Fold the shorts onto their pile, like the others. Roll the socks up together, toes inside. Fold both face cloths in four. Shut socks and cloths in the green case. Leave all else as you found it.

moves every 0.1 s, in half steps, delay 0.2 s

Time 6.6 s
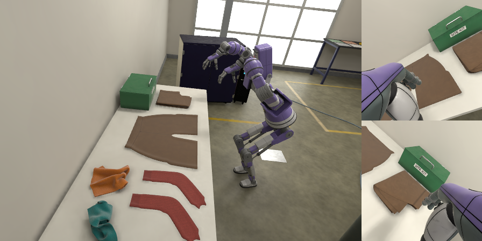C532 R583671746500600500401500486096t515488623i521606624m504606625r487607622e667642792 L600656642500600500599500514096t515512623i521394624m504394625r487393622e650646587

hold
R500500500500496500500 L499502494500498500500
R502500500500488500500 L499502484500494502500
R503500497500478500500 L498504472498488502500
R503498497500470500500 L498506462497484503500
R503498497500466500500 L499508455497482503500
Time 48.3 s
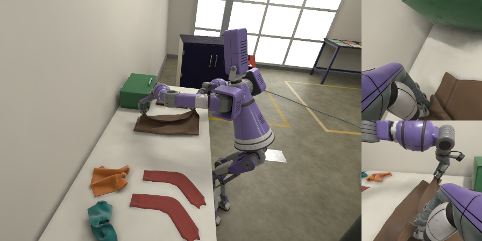C532 R543713631496575434401488493000t515535624i522549625m502550625r488547621e635683696 L451724619498590456598492479000t514462625i521451625m506451625r488453622e502660565

R503542551486500501500 L500522520490502502500
R502542549486500501500 L500524520490500502500
R502544547486500501500 L500526520490500500500
R500544547488500501500 L500526518492500500500
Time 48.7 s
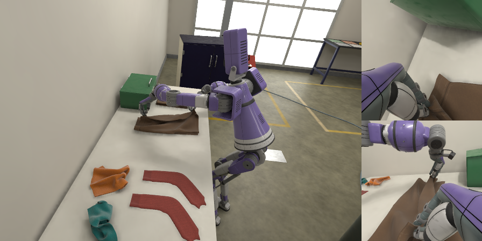C532 R543721641496567426401487494000t515535624i522549625m502550625r488547621e641686694 L451728623497587450597492479000t514462625i521451625m506451625r488453622e504663573

R501540543488500501500 L499526516492500502500
R501536535490500500500e494518489 L499524515492500502500
R501528526492500500500 L499516513
R500518518 L500510508498502500500
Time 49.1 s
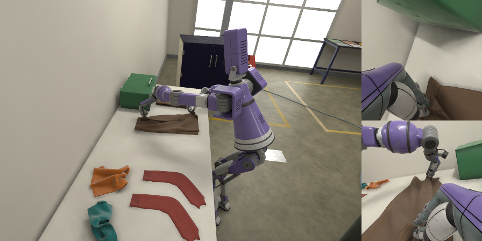C532 R543729650495560420401486495000t515535624i522549625m502550625r488547621e642692691 L451734626497583444598490480000t514462625i521451625m506451625r488453622e510667583

R500510508498500500500 L501506504
hold
hold
hold
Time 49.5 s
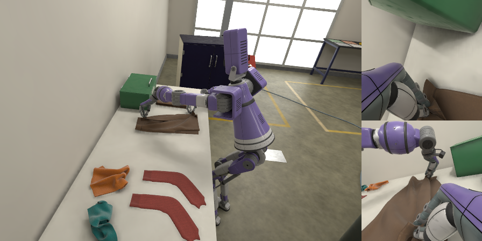C532 R543733653495557418401486496000t515535624i522549625m502550625r488547621e641694689 L451736628497582443597490480000t514462625i521451625m506451625r488453622e513669588

R500500502t505537483i496478489m503490495 Li497521489m499509495
Rt503524490i498490495m502498497r499508502 Lt504475489i498510495m499500498r499492501
Rt501499499i499511501m502515501r499521502 L498500502t502502498i500486502m500488500r499479502
R500500502t500480500i500527500m500525500r499531501 Lt502522500i500475501m501472502r499469501
Rt501475501i500526500m501525500r500520499 Lt502527501i501473500m501477501r501479499
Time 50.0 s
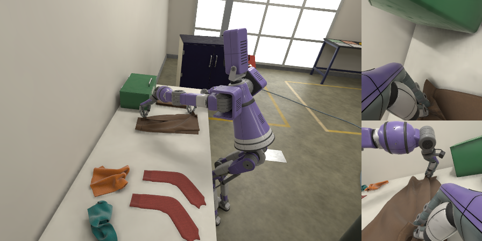C532 R543733653495557418401486496000t515535624i522550626m502550625r487549622e641694689 L451736628496582443597490480000t513462624i521451625m503451624r487451622e513669588

Ri500520499r501509498 Li500481499m500485500r501492498
Rt500493500i500508499r501505499 Lt500508500i500492499m500493499r501496498
Ri500502500
Rt500501500 Lr500497500
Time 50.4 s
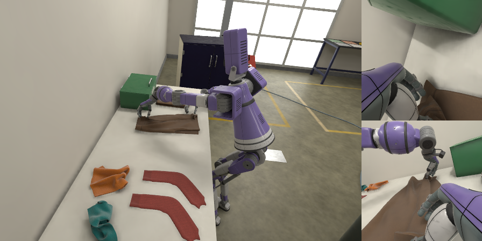C532 R543733653495557418401486496048t515515625i521577626m503578625r487576622e641694689 L451736628496582443597490480046t515484625i521422626m504424625r487423622e514669589

hold
hold
hold
R498500502
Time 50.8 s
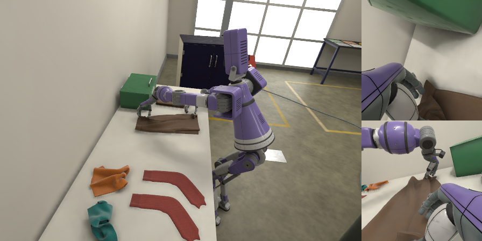C532 R543733653495558418401486496051t515514625i521580626m504580625r487580622e641694689 L451736628496582443597490480051t515486625i521420625m504421625r488420622e514669589

L500500502
R500500502
R500500502 L501500504
hold
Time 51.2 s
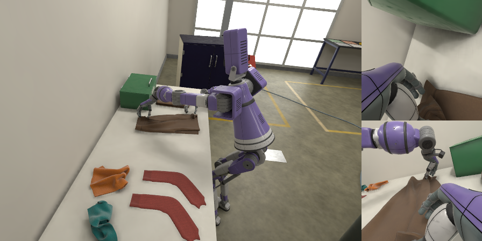C532 R543733654495558418401486496050t515514625i521580626m504580625r487580622e641694689 L451736628496582443597490480051t515486625i521420625m504420625r487420622e514669589

R500500502 L500500502
R500500502 L500500502
R500500502
R500500502 L500500502
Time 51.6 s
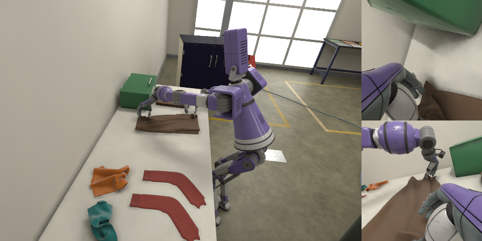C532 R543733654495558418401486496050t515514625i521580626m504580625r487580622e641694689 L451735629496582443597490480051t515486625i521420625m504420625r487420622e514670590

hold
hold
hold
R501496512502500500500 L501494506
R503492522504500499500 L502488512504500499500
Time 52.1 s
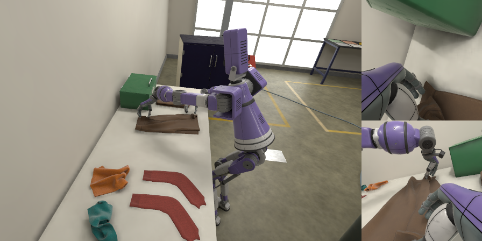C532 R543733655495558418401486496050t515514625i521580626m504580625r487580622e641694689 L451735629496582443597490480051t515486625i521420625m504420625r487420622e514670590

R503486532510500500500 L505478515510500500500
R503480532514500499500 L508470510514498499500
R501468524520500500500 L509460504518498498500
R502460518526500499500 L511454502520500498500
